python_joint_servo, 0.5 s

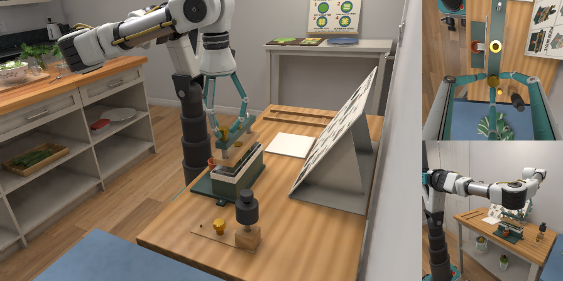R joints 67 84 -52 94 -92 104 -146, 431 -503 207, 1 0 -100, 91 -42 1, 34, tips 0 -23 200, 20 12 199, -20 12 200. Torso joints 414. Base. Camera 786 -1133 539, -47 76 -44, 87 49 -8
arm.servo_j([1.161, 1.464, -0.901, 1.639, -1.609, 1.816, -2.553])
arm.gripper.move(0.034)
arm.move_thumb(0.000, -0.023, 0.200)
arm.move_index(0.020, 0.012, 0.199)
arm.move_middle(-0.020, 0.012, 0.200)
torso.move(0.414)
base.move(0.000, 0.000, 0.000)

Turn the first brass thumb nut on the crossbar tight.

arm.servo_j([1.153, 1.462, -0.893, 1.635, -1.608, 1.817, -2.898])
arm.move_thumb(0.000, -0.023, 0.199)
